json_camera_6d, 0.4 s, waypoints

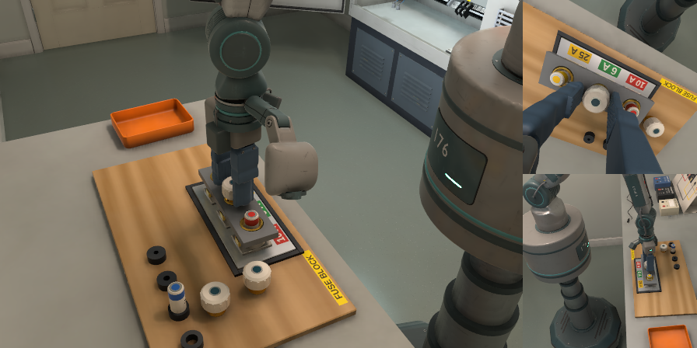R -31 32 770, 0 80 60, 56 50 -66, 43. Camera 566, 0 -80 -60
{"arm": {"position": [-0.031, 0.032, 0.770], "rotation": [0.827, -0.337, 0.450, 0.563, 0.499, -0.659], "gripper": 0.043}}

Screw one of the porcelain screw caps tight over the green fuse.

{"arm": {"position": [-0.021, 0.023, 0.783], "rotation": [0.072, -0.599, 0.797, 0.997, 0.043, -0.058], "gripper": 0.043}}
